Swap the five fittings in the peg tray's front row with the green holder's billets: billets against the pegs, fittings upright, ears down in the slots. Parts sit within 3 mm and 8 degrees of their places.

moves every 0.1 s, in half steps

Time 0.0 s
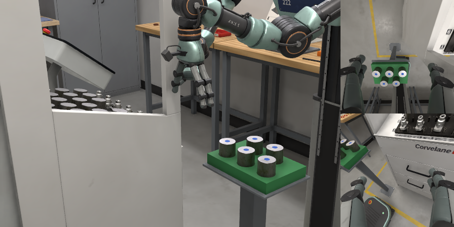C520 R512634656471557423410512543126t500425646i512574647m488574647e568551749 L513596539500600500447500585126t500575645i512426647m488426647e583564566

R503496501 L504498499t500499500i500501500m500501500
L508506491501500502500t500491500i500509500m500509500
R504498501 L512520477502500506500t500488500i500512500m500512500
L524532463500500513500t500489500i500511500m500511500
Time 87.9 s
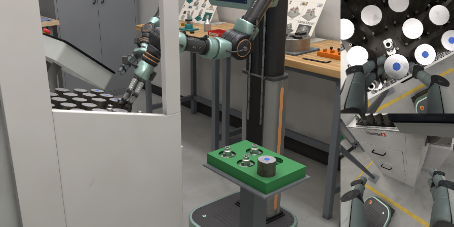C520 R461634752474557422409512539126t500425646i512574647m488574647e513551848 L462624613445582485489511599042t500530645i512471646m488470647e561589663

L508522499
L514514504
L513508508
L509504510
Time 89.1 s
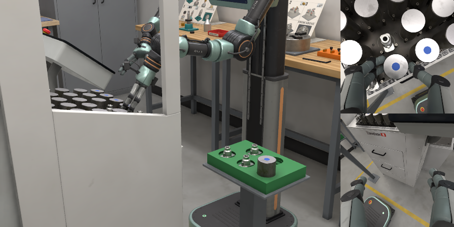C520 R461634752474557422409512539126t500425646i512574647m488574647e513551848 L463628614445582484489512599047t500531645i512467647m488466647e563590664

L503498503t500504500i500497500m500497500
L505490503
L509476501502498499500t500496501i500505500m500501500
L515458500505486496500t500496501i500507500m500501500
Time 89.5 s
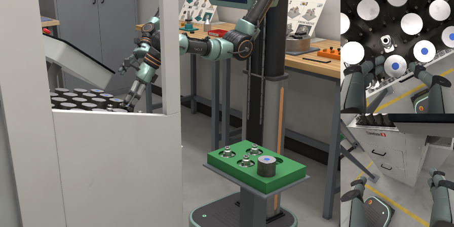C520 R461634752474557422409512539126t500425646i512574647m488574647e513551848 L464625614446583484488511599049t500532645i512468647m488464647e563590665

L520450496508474493500t500496501i500505500
L529456480510468491500t500495500i500506500
L541472464510468491500t500496499i500503499m500504499
L546488454510468491500t500486496i500511498m500513498
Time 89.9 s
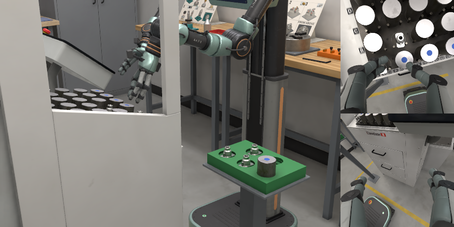C520 R461634752474557422409512539126t500425646i512574647m488574647e513551848 L470617609455587479466506594039t500526645i512474646m488467647e561589663

L544500455510468493500t500498500i500502500m500505500
L535504464508474493500m500504501
L526502475506480494500m500503501
L513500489
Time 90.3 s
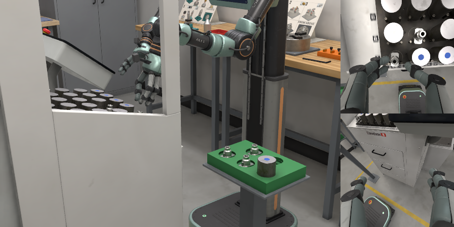C520 R461634752474557422409512539126t500425646i512574647m488574647e513551848 L477618602463590477451502587033t500525645i512476647m488474647e562588658

Lt500501500
hold
hold
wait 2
L503498497
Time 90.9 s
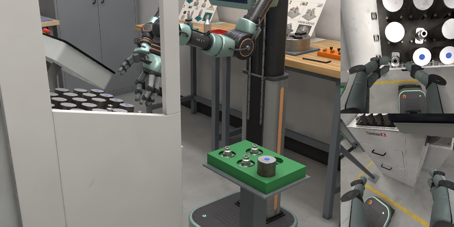C520 R461634752474557422409512539126t500425646i512574647m488574647e513551848 L477619602463590476451503587033t500525645i512476647m488475647e562588658

L505500496
hold
hold
L502498499
hold
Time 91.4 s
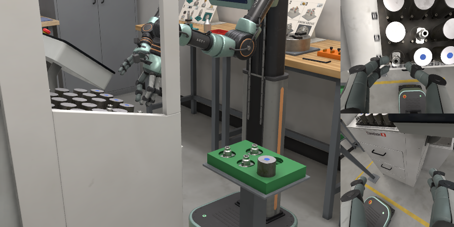C520 R461634752474557422409512539126t500425646i512574647m488574647e513551848 L477619602463590476451503587033t500525645i512476647m488475647e562588657

L501504497
L498518494
L495536491
L493550492
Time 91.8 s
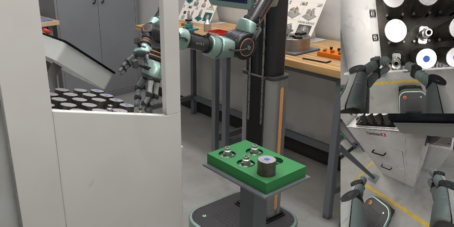C520 R461634752474557422409512539126t500425646i512574647m488574647e513551848 L476624600464590476451503587033t500525645i512476647m488475647e562588657

L494548494t500493500i500508500m500508500
L496532495t500488500i500512500m500513500
L499514496t500497499i500502499m500503499
L502504499t500489496i500508497m500509497
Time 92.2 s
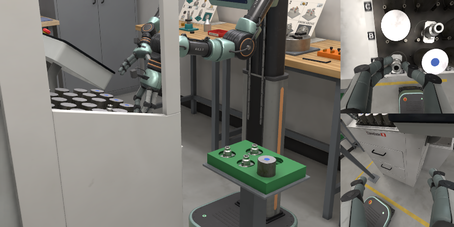C520 R461634752474557422409512539126t500425646i512574647m488574647e513551848 L475630600464590476451503587019t500519645i512483646m488482647e562588656

Lt500480490i500515494m500517493
Lt500472485i500522491m500524490
Lt500478489i500516493m500520491
Lt500482492i500512495m500517493
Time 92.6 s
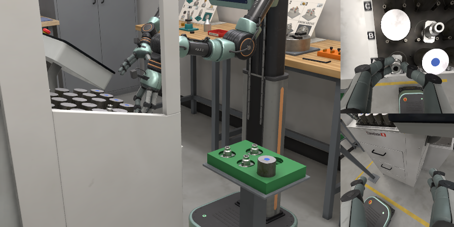C520 R461634752474557422409512539126t500425646i512574647m488574647e513551848 L475631600464590476451503587014t500516644i512486645m488483646e562588656

hold
L503496501
L504490501
L507480502
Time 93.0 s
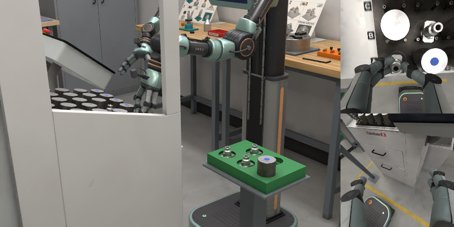C520 R461634752474557422409512539126t500425646i512574647m488574647e513551848 L475630600464590477451503587014t500516644i512486645m488483646e562588656

L509460503
L513440508
L515432508t500481491i500513495m500518493
L514440506t500478489i500515493m500520491
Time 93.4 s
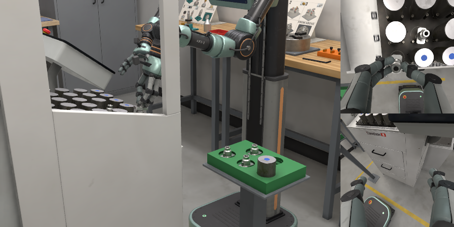C520 R461634752474557422409512539126t500425646i512574647m488574647e513551848 L477619601463590476451503587014t500516644i512486645m488483646e562588657

L509458503t500475487i500518492m500522490
L505480503t500474486i500519491m500523489
hold
hold
